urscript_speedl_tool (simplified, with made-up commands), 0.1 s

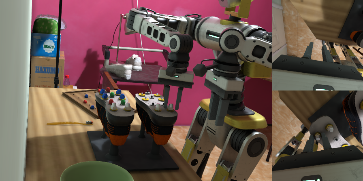R 162 359 1088, 0 100 0, -99 0 14, 27. L 249 303 849, 0 100 0, -26 0 97, 30. Base. Camera 1350, 3 28 96, 99 -12 0

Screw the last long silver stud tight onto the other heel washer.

right: speedl(in_tool([0.000, 0.000, 0.000, 0.00, 0.00, 0.00]), a=5)
right: rq_move(255)
left: speedl(in_tool([0.000, 0.000, 0.000, 0.00, 0.00, 0.00]), a=5)
left: rq_move(184)
set_base([0.000, 0.000, 0.00])
